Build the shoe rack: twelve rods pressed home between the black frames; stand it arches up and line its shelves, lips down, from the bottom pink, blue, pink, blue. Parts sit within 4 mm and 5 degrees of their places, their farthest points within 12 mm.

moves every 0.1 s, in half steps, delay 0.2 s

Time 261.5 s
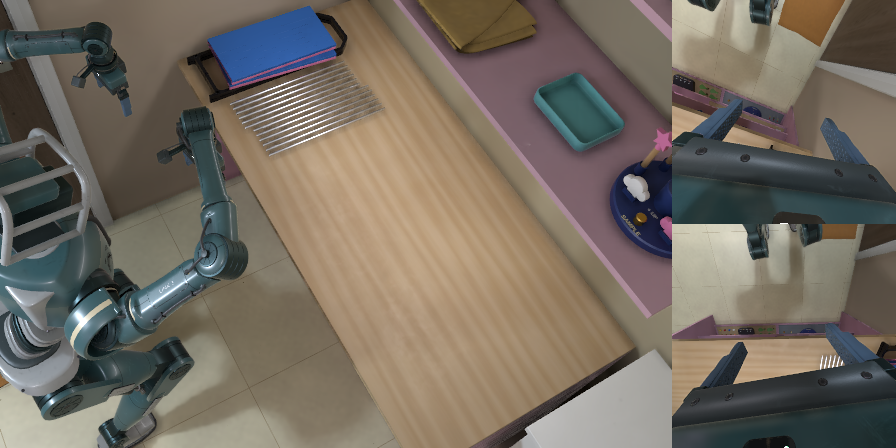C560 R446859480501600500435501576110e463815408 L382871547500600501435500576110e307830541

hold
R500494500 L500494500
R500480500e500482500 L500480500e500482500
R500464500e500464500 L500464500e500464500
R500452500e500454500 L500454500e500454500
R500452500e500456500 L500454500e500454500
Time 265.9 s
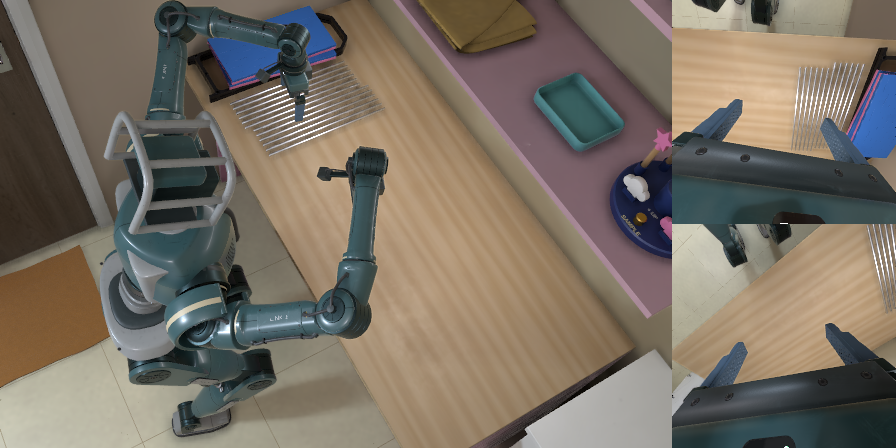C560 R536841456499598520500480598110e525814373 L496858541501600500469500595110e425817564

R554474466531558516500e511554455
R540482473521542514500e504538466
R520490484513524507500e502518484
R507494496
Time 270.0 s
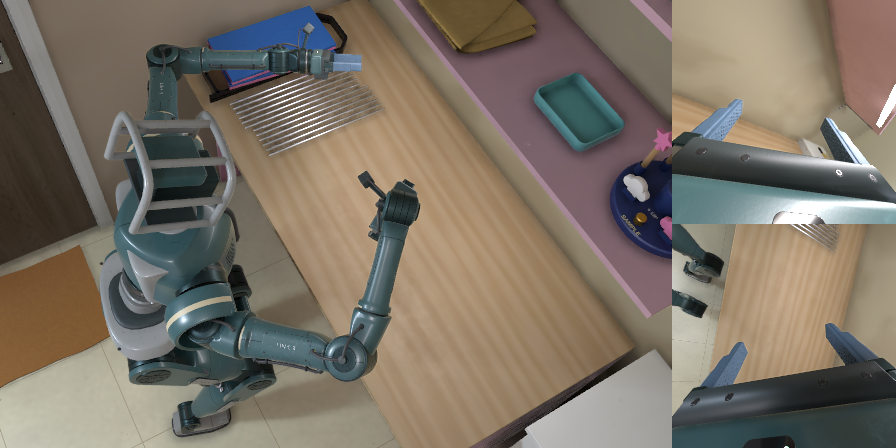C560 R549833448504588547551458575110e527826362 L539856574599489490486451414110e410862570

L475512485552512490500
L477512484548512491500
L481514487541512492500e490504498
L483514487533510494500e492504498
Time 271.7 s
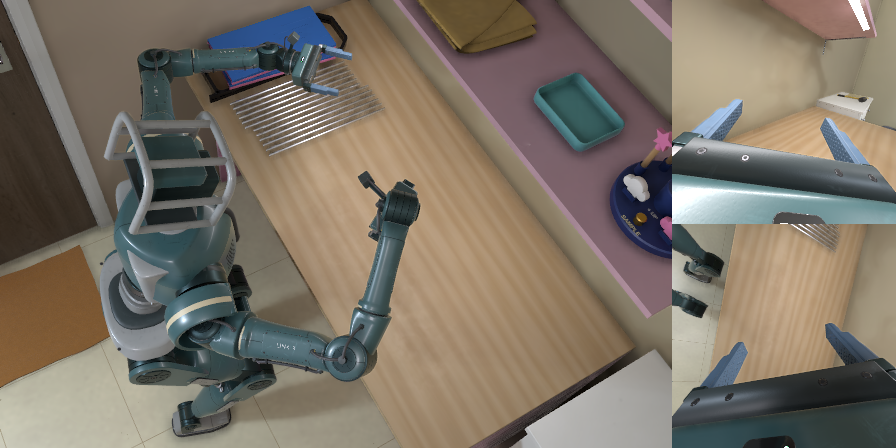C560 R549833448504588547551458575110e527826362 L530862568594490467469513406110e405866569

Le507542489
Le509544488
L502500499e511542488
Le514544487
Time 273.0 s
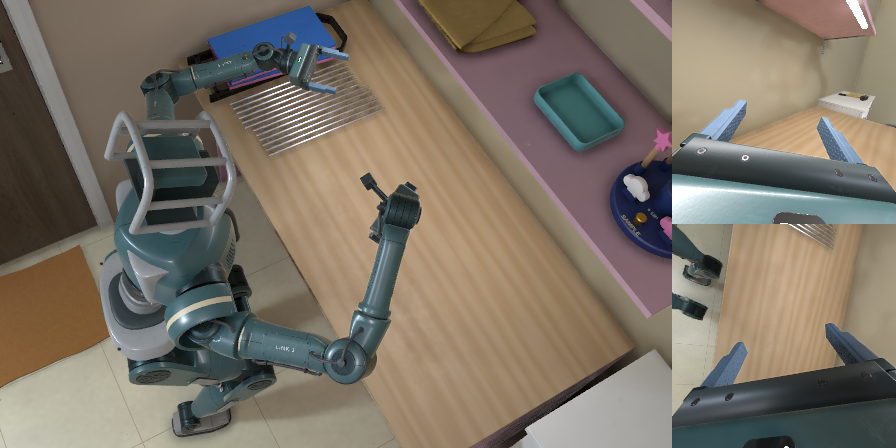C560 R550833446505587549555457572110e527826361 L527862569594490467469517406095e406882564

R533488434519542513500 L405524524536494488500
R536486429521546516500 L394528527542494488500
R537488427523548516500 L387530529544492488500
R539488427522548518500 L387532531545488493500
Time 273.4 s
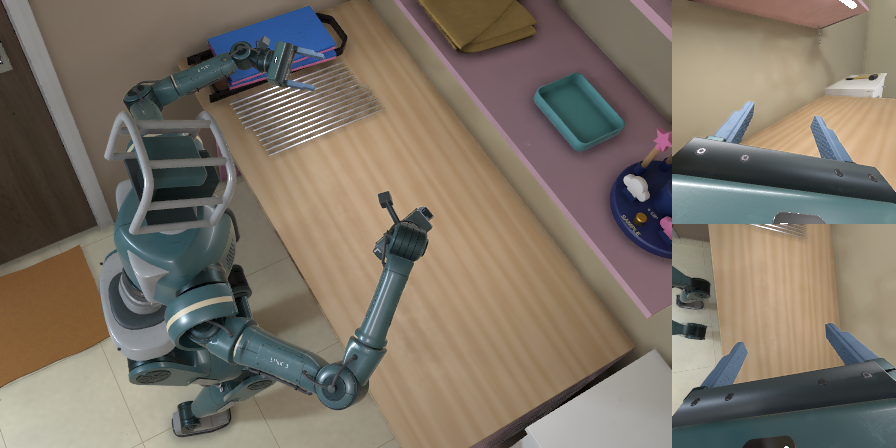C560 R558830432513580559578455544110e522831347 L507867574595490469476545414080e392890555

R539488427522548518500 L385532533546484499500
R538486429523548516500 L386534533546482505500
R536488429523548516500 L386536535545478509500
R536488429523546516500e461508457 L386536535544476513500
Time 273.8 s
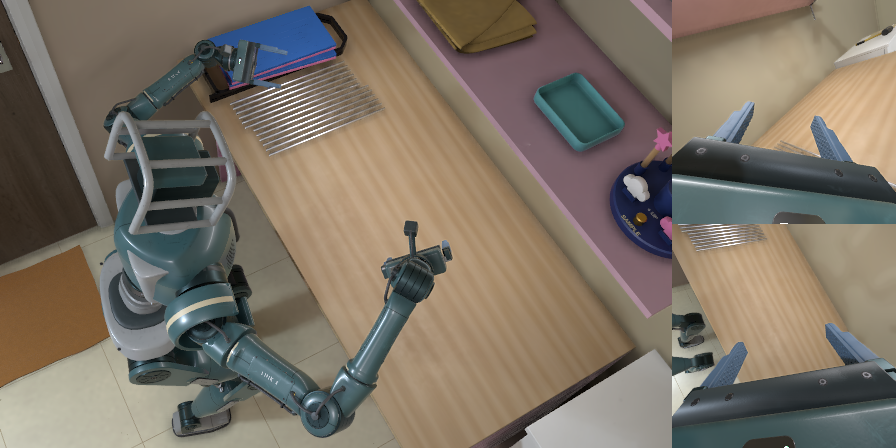C560 R566828417525572565592462506110e515836336 L482874581597498478485571431080e380896542

R537490427523546516500e464510462 L385536537543474519500
R537488427523548516500e470512470 L387536538539472524500
R539490427523548516500e473512475 L389538538536472528500
R538488429523546516500 L392538537533472533500
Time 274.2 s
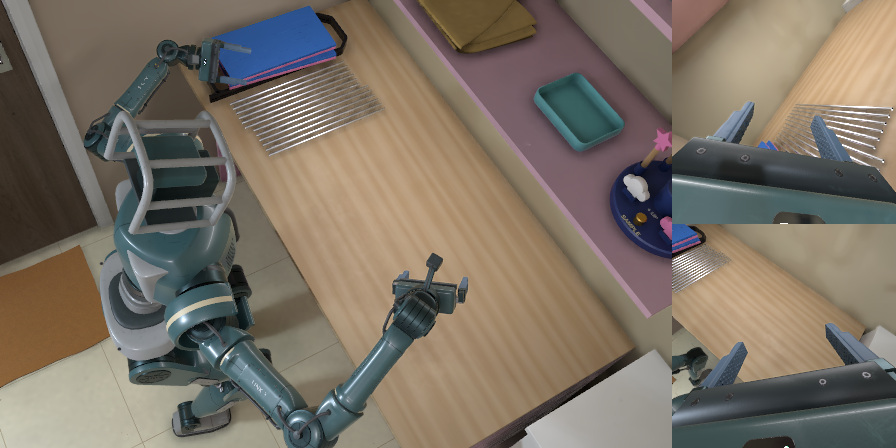C560 R574825401540564565592476468110e508838328 L458882589599516498486587453080e369897529

R536488431523544514500 L394534535530472536500
R532490438521540514500 L401532533526474535500e476494457
R525494449516534510500 L407530532524474535500e493512463
R517496467511522507500 L421526528519478530500e503518470
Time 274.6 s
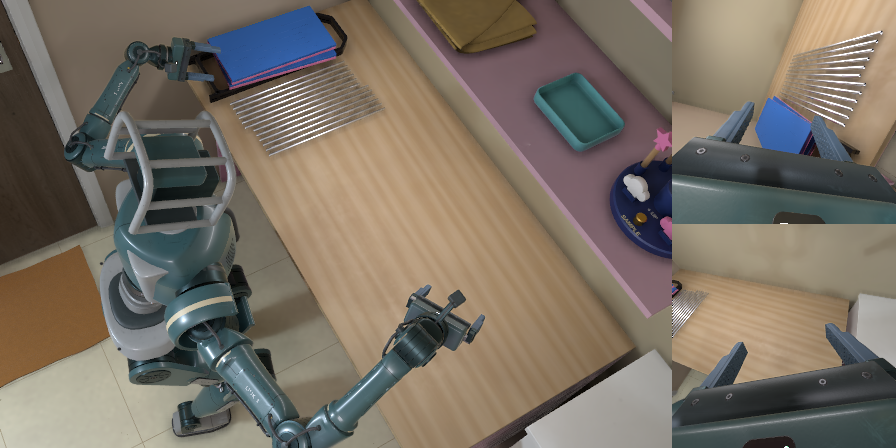C560 R581823387554559560578493438110e503840324 L436889596590537523471591470080e361894518

R512496478507514504500 L437520521515482524500e498508477
R507498489 L457514514510488517500
L473508508508492510500
L488504505
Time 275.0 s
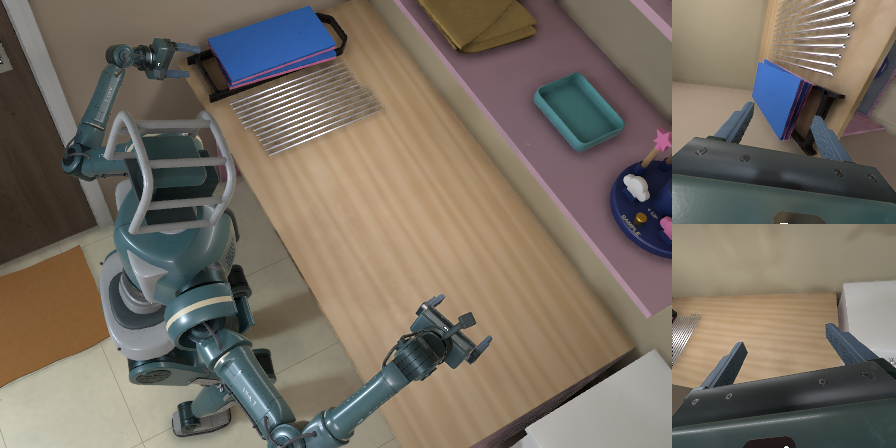C560 R584822381559557557570500428110e502840323 L422893601578549540458587475080e360896513

hold
L500500500
hold
hold
hold
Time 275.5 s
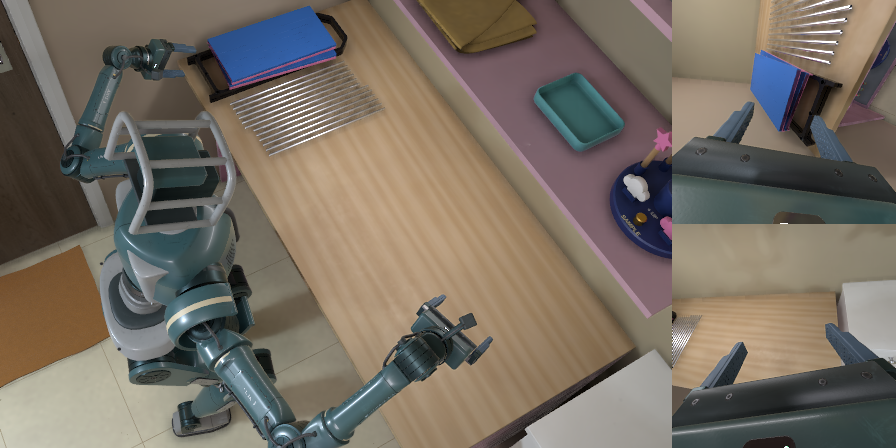C560 R584822382559557557570500429110e502840323 L420894601576549542457587476080e360896512

L508506508
L518516517500500502500
L535530532
L549544543
L559554554500498502500
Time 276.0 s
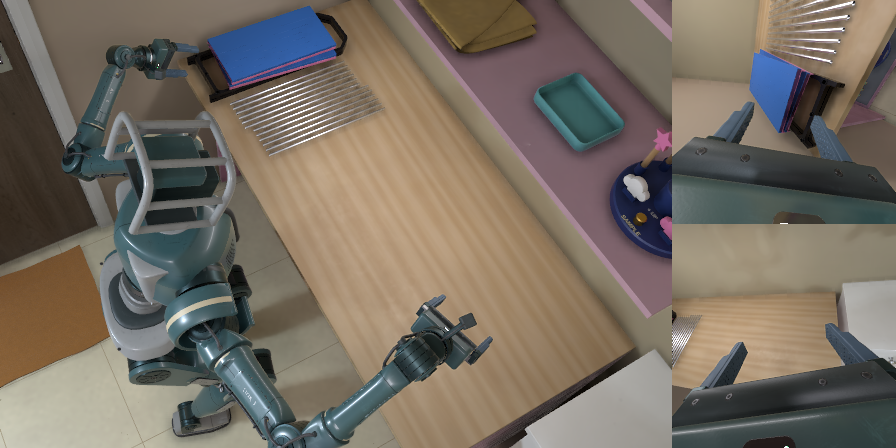C560 R584822382559557557570500429110e502840323 L424897605576550542456587476080e361896515

L563558559
L561554554
L556548547
L549538535
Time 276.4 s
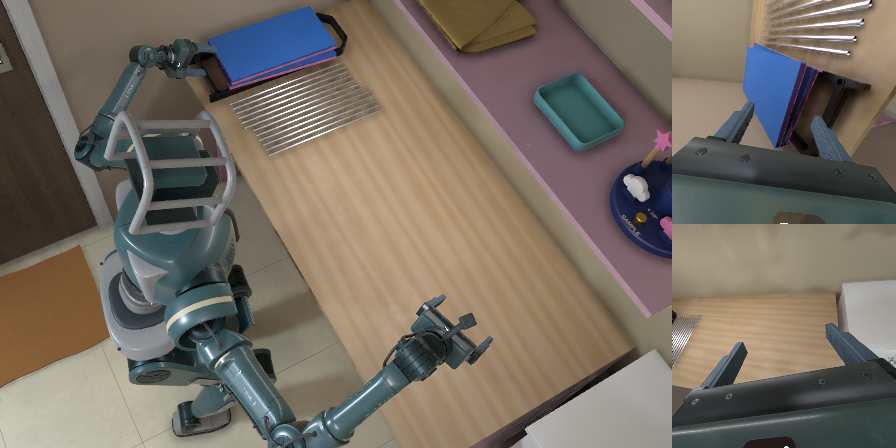C560 R584822382559557557570500429110e502840323 L437908617576551542456586475080e368898526

L541528527502500499500
L536522521503500495500
L534520521504500491500
L534516519507500489500
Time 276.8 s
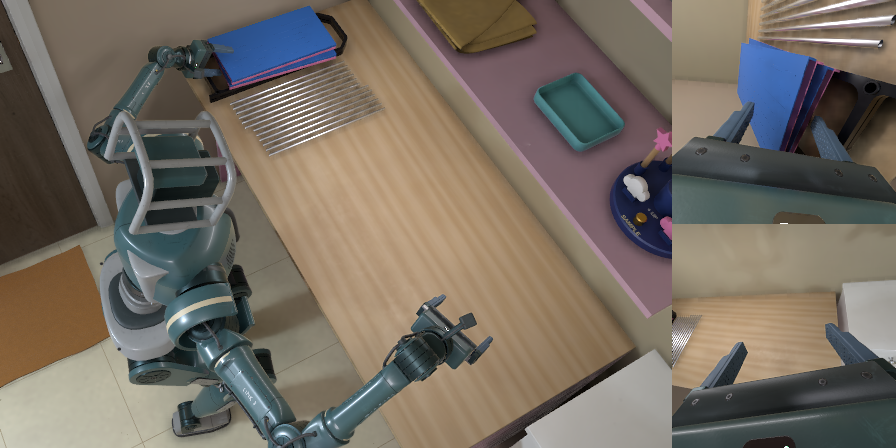C560 R584822382559557557570500429110e502840323 L445915622576549542457587476080e373899531

L533510517510498486500
L522500512512498478500
L511488507515500473500
L501476502516500469500
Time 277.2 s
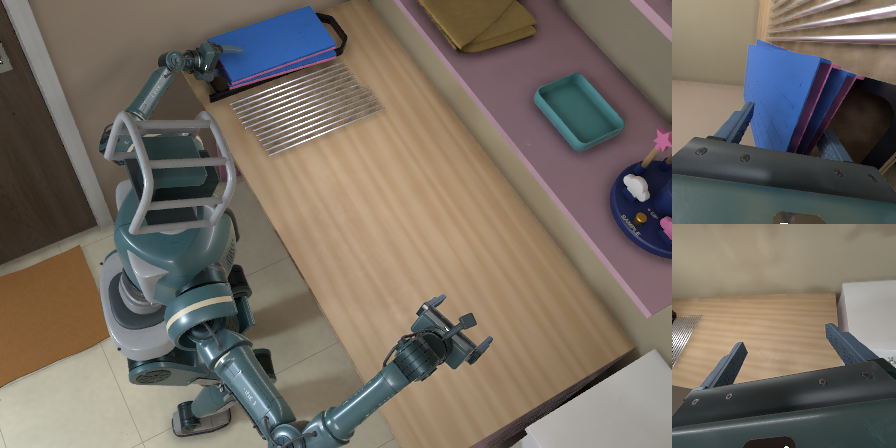C560 R584822382559557557570500429110e502840323 L453917626581537545468593482080e381906532

L496470499516500471500
L494472499514500477500
L495480497510500484500
hold
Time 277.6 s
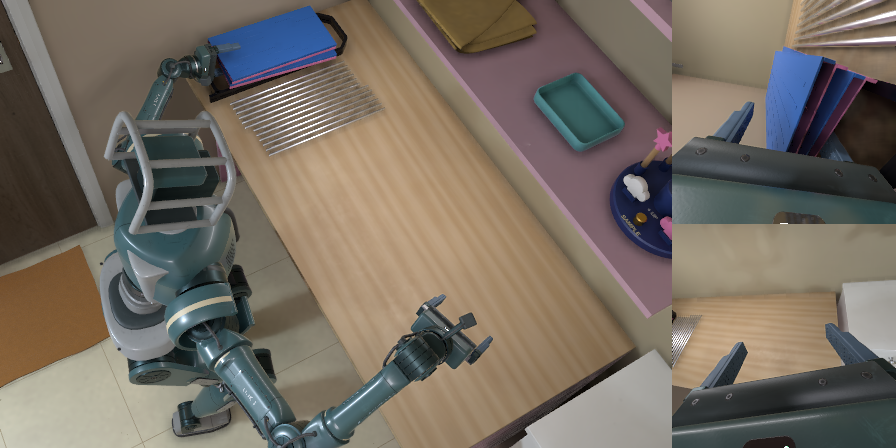C560 R584822382559557557570500429110e502840323 L452912627587515548487599493080e388913528

L500496500
hold
L500498500
L500500500500500500460
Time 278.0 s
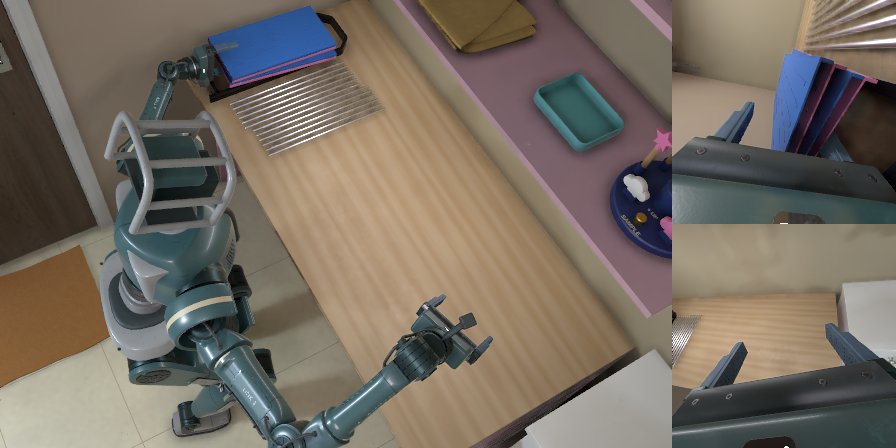C560 R584822382559557557570500429110e502840323 L452911626587511548491599495080e390914527

L500498500500500500460
L500498500500500500460
L500498500500500500460
L500500500500500500460
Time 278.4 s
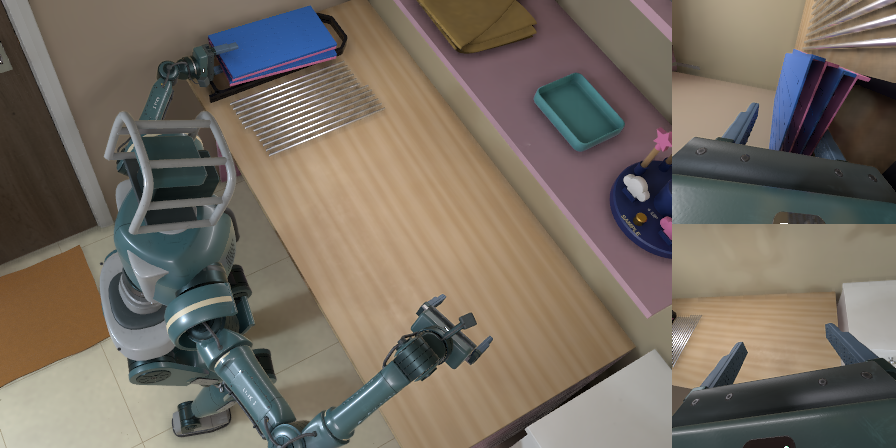C560 R584822382559557557570500429110e502840323 L452911626587511548491599495063e390914527

L500500500500500500460
L500498500500500500460
hold
hold
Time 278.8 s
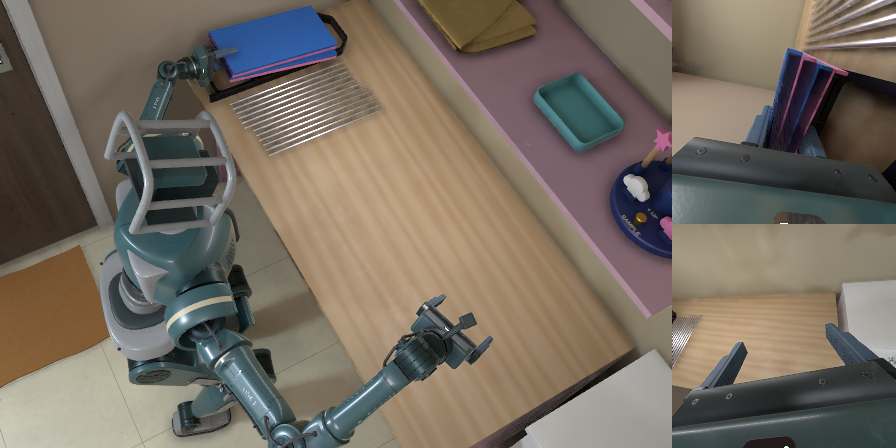C560 R584822382559557557570500429110e502840323 L452911626587511548490599495034e390914527

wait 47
L500498498
L502490492501500496500
L506478483502500492500
L513462466505502487500
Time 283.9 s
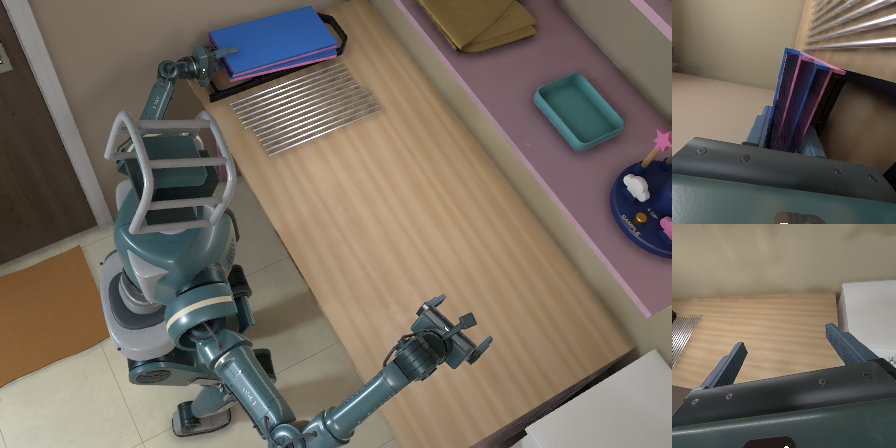C560 R584822382559557557570500429110e502840323 L452911626587511548490599495034e389914527

R499500498 L523450448511506482500
L535462424510512484500
L548482407507518489500
L555496396502522492500
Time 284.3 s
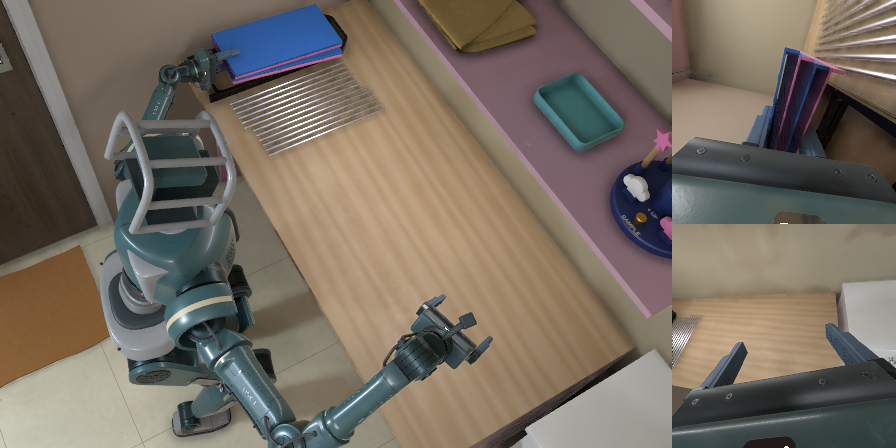C560 R584822382559558557570500429110e502840323 L455905618588504546496600498034e388915523

L555498394501524494500
L556498392503524495500
L556498392503524495500
L555500394501524494500
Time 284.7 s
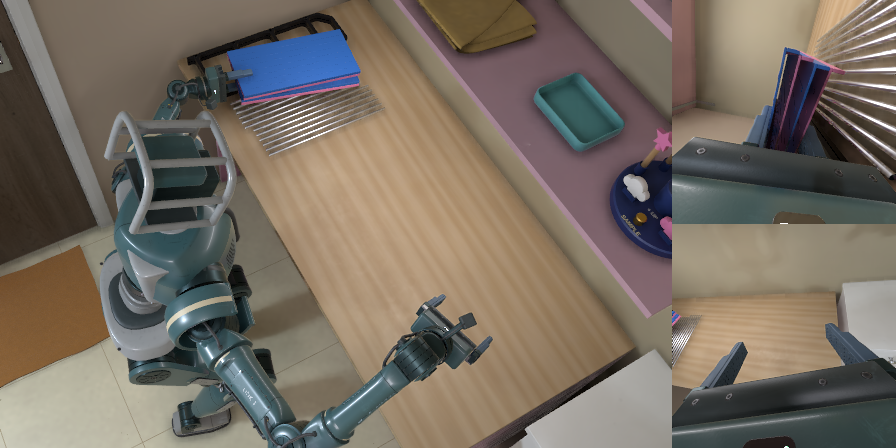C560 R584822382559558557570500429110e502840323 L468904594595503530497600499034e387919510

L553500394501524494500
L553500394501524494500e515512456
L554498392501524494500
L553498394501524494500
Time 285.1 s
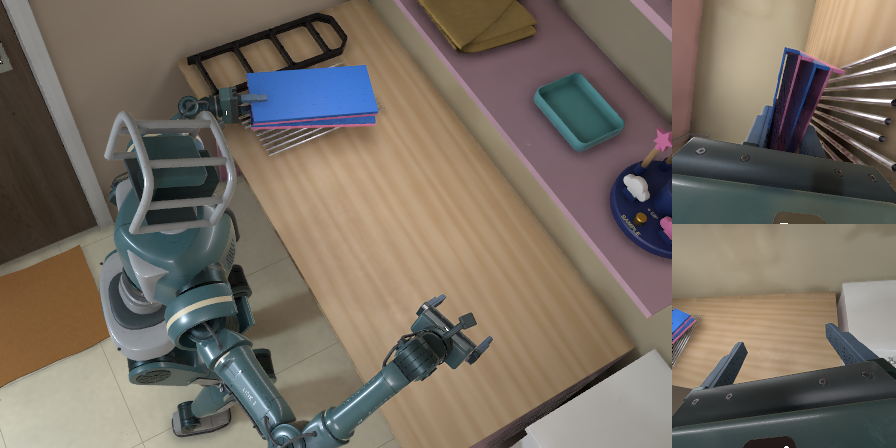C560 R584822382559557557570500429110e502840323 L480905571599503513497600499034e387920502

L552500393501524494500
L552500393500524494500
L552498393500524494500
L552498393500524494500
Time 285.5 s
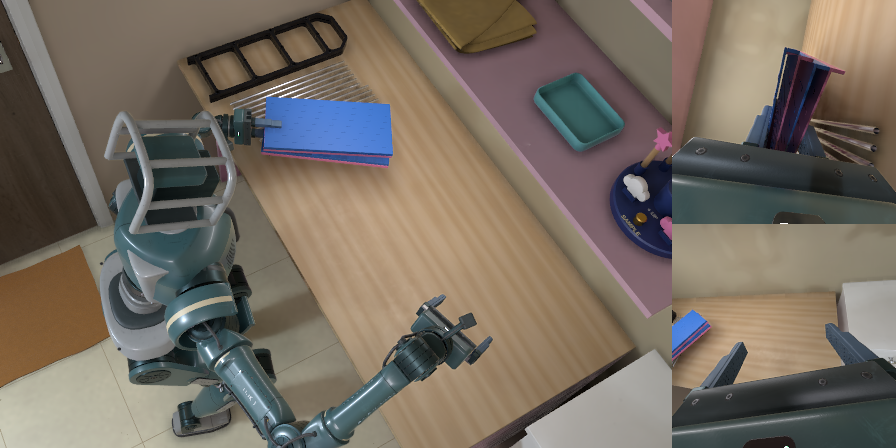C560 R584822382559558557570500429110e502840323 L491906549600503496497600500034e388921496

L552500393500524494500
L552500393500524494500e527512474
L552500393500524494500
L552498393500524494500
